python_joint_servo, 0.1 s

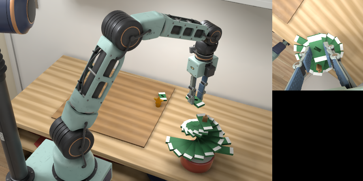R joints 31 24 -3 86 2 69 -91, 464 -283 286, 0 1 -100, 84 -54 0, 33. Torso joints 410. Base. Camera -583 -447 1105, 73 29 -61, 39 -92 4
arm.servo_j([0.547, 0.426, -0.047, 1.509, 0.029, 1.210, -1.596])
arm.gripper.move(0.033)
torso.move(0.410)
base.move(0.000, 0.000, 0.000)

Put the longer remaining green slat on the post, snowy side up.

arm.servo_j([0.585, 0.424, -0.064, 1.483, 0.025, 1.237, -1.625])
arm.gripper.move(0.023)
